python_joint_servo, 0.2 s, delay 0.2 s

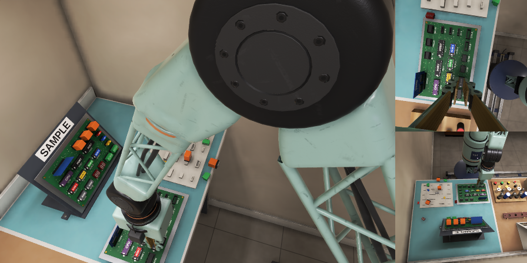R joints 7 29 128 0 23 83, 604 -66 46, 0 0 -100, -100 -1 0, 13. Torso joints 28. Camera 388 162 907, 20 -60 -77, -95 -31 -1
arm.servo_j([0.115, 0.510, 2.237, 0.002, 0.397, 1.441])
arm.gripper.move(0.013)
torso.move(0.028)

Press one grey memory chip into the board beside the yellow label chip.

arm.servo_j([0.115, 0.522, 2.239, 0.002, 0.383, 1.441])
arm.gripper.move(0.009)
